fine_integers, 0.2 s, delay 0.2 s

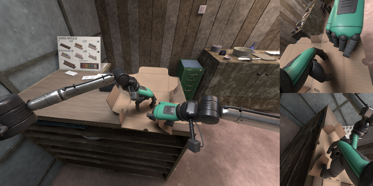R 430 -43 29, 33 6 -94, 23 96 14, 25, tips 15 16 107, 17 70 108, 6 43 74, -10 40 66, -21 40 59. L 510 23 31, 0 3 -100, -46 88 3, 56, tips 15 -11 124, 24 -81 126, 7 -83 126, -10 -40 66, -21 -39 60. Base. Head 6 32. Camera 144 9 421, 77 8 -63, 10 -100 -1
42959,-4321,2893,3565,27901,1436,2502,1532,1648,10689,1692,6950,10766,649,4349,7410,-1020,4003,6581,-2137,3955,5916,51019,2276,3064,-7508,30460,524,5596,1506,-1105,12423,2388,-8076,12573,668,-8327,12555,-976,-4036,6626,-2135,-3903,6015,0,0,0,988,5516

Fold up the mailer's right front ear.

42899,-4352,2818,3533,27639,1106,1369,1698,2592,10508,1833,6445,10591,650,4357,6931,-1018,4003,6158,-2142,3956,5597,50746,2562,1097,-7475,30668,1337,6035,1512,-1151,12424,2488,-8376,12573,659,-8834,12756,-988,-3992,6579,-2113,-3903,6035,0,0,0,970,5517
